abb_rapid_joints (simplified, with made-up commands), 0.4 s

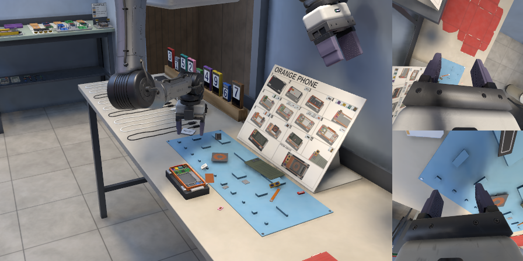R joints 22 21 -114 111 11 -84 -20, 48 -44 60, 0 0 -100, 75 67 0, 68. L joints 77 -3 -80 73 42 -86 -108, 624 -116 442, 56 0 -83, -1 -100 -1, 63. Torso joints 603. Base. Camera 1060 -900 645, -69 60 -41, 66 75 0
T_ROB_R: MoveAbsJ [21.8,21.1,-114.5,111.4,11.4,-83.7,-19.8], v10, fine, tool0;
T_ROB_R: g_MoveTo 68.3;
T_ROB_L: MoveAbsJ [76.9,-2.7,-79.9,72.5,41.6,-85.7,-108.1], v10, fine, tool0;
T_ROB_L: g_MoveTo 63.1;
Set_torso [603.3];
Set_base [0.0,0.0,0.0];

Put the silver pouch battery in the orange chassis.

T_ROB_R: MoveAbsJ [9.3,11.4,-113.9,99.8,3.8,-86.0,-6.9], v300, fine, tool0;
T_ROB_L: MoveAbsJ [76.9,-2.8,-79.9,72.4,41.5,-85.6,-108.1], v10, fine, tool0;
Set_base [0.1,0.0,0.0];
